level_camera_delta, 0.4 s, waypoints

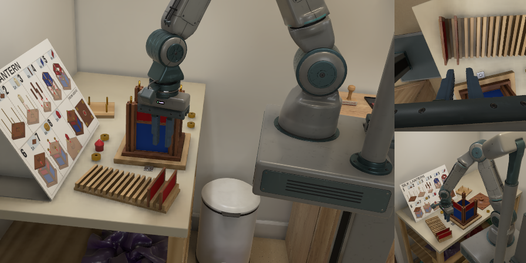R -45 480 914, 0 100 1, -97 0 25, 19. Base. Camera 619, 4 44 90, 100 -8 0

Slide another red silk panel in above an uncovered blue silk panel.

R494549460499504501500 B500500500
